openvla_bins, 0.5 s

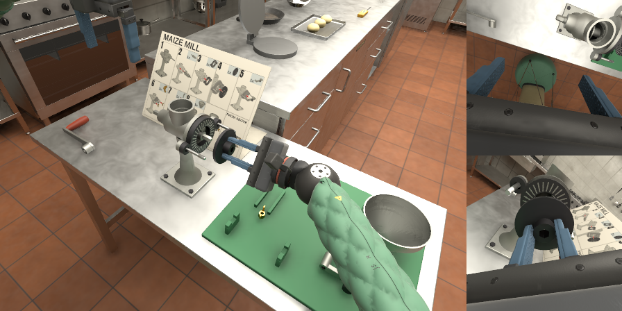R -5 -15 652, -83 -36 42, 34 -93 -12, 30. L -244 -217 568, -5 73 69, 87 37 -33, 110. Base. Camera 620, 4 -73 -69

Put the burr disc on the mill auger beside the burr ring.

114 123 128 131 123 136 0 128 128 128 128 128 128 255 128 128 128
